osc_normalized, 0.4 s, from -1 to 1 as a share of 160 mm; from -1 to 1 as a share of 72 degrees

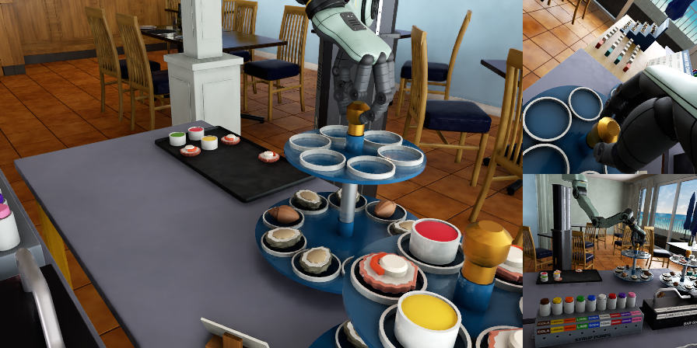R 724 -256 298, 0 0 -100, 81 59 0, 31, tips 19 31 148, 31 82 149, 8 81 149, -13 48 76. Base. Camera 1436 -491 517, -90 9 -43, 10 100 1

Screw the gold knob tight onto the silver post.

[0.001, 0.001, -0.001, 0.004, -0.005, -0.455, 0.73, 0.007, 0.054, -0.032, -0.010, -0.030, -0.008, -0.003, -0.031, -0.014, 0.000, 0.007, -0.027, 0.000, 0.000, 0.000]
